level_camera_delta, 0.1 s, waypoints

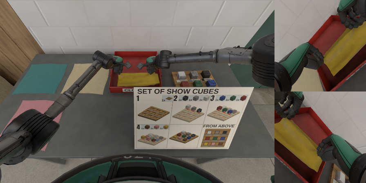R 76 545 523, 2 100 7, -26 -6 96, 0, tips 15 42 122, 21 55 124, 4 54 124, -13 52 122, -28 54 109. L -103 541 520, -1 100 6, -24 6 -97, 0, tips 15 -40 123, 21 -54 125, 4 -53 124, -13 -50 122, -28 -52 109. Base. Head 0 54. Camera 620, 0 82 58, 100 0 0

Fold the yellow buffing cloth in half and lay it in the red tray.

R500513535496501500500t500501500i500499500m500500500r500500500l500500500 L501515533505500500500t500495498i500504499m500500500r500499500l500500500 B500501500 E499500
